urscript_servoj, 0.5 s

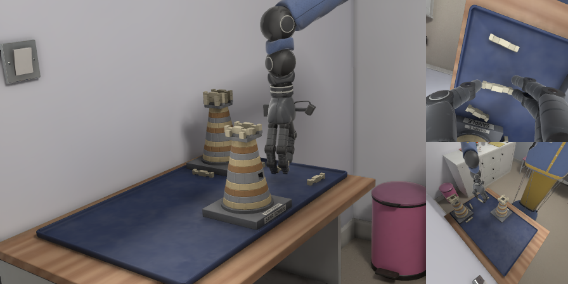R joints 100 47 -122 112 -65 -3 50, 675 -302 54, 0 0 -100, -21 98 0, 61, tips 0 -43 177, 15 39 178, -15 43 179. Torso joints 704. Base. Camera -23 945 515, 58 -77 -27, -81 -58 -7
servoj([1.7430, 0.8251, -2.1269, 1.9591, -1.1351, -0.0572, 0.8774])
rq_move(153)
set_thumb([0.000, -0.043, 0.177])
set_index([0.015, 0.039, 0.178])
set_middle([-0.015, 0.043, 0.179])
set_torso([0.704])
set_base([0.000, 0.000, 0.0000])

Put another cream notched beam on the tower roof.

servoj([1.8497, 0.7581, -2.0689, 2.0554, -1.2214, 0.0384, 1.0580])
rq_move(156)
set_thumb([0.000, -0.041, 0.177])
set_index([0.015, 0.041, 0.178])
set_middle([-0.015, 0.040, 0.178])
set_torso([0.703])
set_base([0.000, 0.000, -0.0002])
